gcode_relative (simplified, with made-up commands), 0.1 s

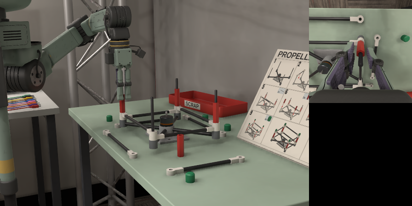R 479 -202 130, 0 -1 -100, 22 98 -1, 27. Base. Camera -239 -1395 389, 57 80 -21, 81 -58 -3

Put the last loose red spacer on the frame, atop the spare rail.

G91 G1 X-0.8 Y-1.9 Z17.1
